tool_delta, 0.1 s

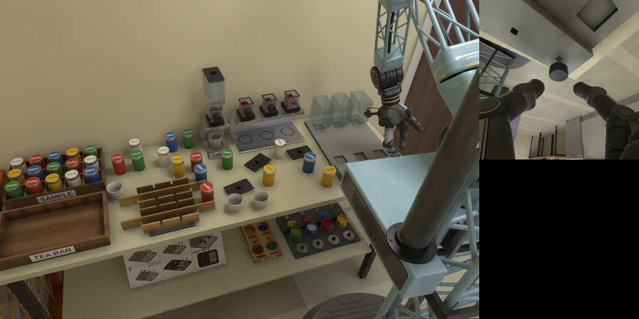R 585 851 1033, 32 91 -28, 67 0 75, 41, tips 0 -33 176, 30 125 157, 0 31 178, -30 124 157. Base. Camera 962, 1 66 75, 100 -1 0

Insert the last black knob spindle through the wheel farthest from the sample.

R507499516500500500501t500501500i500500500m500501500r500499500 B500500500
